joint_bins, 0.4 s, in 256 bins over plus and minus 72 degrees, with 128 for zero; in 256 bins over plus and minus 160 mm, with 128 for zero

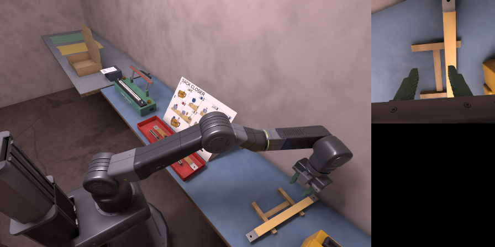R joints 26 69 19 0 92 -21, 701 -391 134, 1 0 -100, -10 -100 0, 48. Torso joints 412. Base. Camera 109 -452 787, 40 62 -68, 86 -51 4

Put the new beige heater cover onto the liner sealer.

131 125 141 128 118 124 112 128 128 128 128
